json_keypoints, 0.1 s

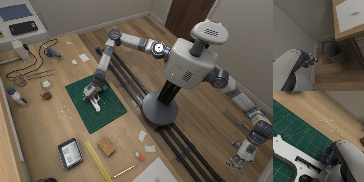R 527 -511 12, 5 7 -100, 92 -40 2, 23, tips 17 20 106, 17 73 107, 6 45 64, -10 42 58, -22 41 52. L 445 439 190, 0 0 -100, -100 0 0, 96, tips 15 12 123, 21 -106 124, 4 -106 125, -13 -107 122, -28 -104 102. Base. Camera 838 -64 948, -51 -17 -84, -49 87 12
{"right": {"points": [520.6, -519.3, 131.9, 506.7, -502.4, 11.9, 546.5, -519.5, 12.7], "thumb": [16.6, 20.4, 106.5], "index": [16.6, 72.8, 107.3], "middle": [6.4, 44.6, 64.2], "ring": [-9.7, 42.1, 57.5], "little": [-21.7, 41.1, 52.1]}, "left": {"points": [444.8, 439.1, 309.8, 386.8, 439.1, 189.8, 502.8, 439.0, 189.7], "thumb": [15.0, 12.0, 123.1], "index": [21.1, -105.6, 124.2], "middle": [4.0, -106.2, 125.3], "ring": [-12.5, -106.9, 121.5], "little": [-28.1, -104.4, 102.2]}, "base": [0.0, 0.0, 0.000]}

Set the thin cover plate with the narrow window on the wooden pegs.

{"right": {"points": [521.3, -519.0, 131.0, 513.4, -505.4, 11.2, 539.2, -516.5, 11.5], "thumb": [16.5, 23.6, 105.4], "index": [17.5, 69.3, 106.5], "middle": [6.5, 44.7, 64.2], "ring": [-9.8, 41.8, 57.7], "little": [-21.3, 40.7, 52.7]}, "left": {"points": [444.7, 439.1, 309.8, 386.7, 439.1, 189.8, 502.7, 439.1, 189.8]}}
